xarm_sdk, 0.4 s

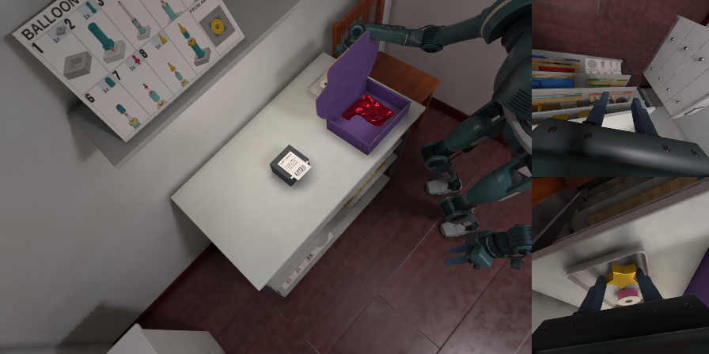R 528 -486 20, 39 24 -89, -52 85 0, 51. L 376 417 136, 57 -6 -82, 64 65 40, 40. Base. Camera 757 596 1247, 13 -45 -88, -97 11 -20
right.set_servo_cartesian([528.5, -486.0, 19.7, 179.8, 27.3, -148.5])
right.set_gripper_position(398)
left.set_servo_cartesian([375.8, 417.3, 136.2, 153.8, 24.4, 124.0])
left.set_gripper_position(307)
base.move(0.0, 0.0, 0.0)

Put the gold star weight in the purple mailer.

right.set_servo_cartesian([527.0, -483.9, 19.7, 179.8, 27.3, -148.6])
right.set_gripper_position(317)
left.set_servo_cartesian([375.6, 417.5, 136.3, 153.8, 24.4, 123.9])
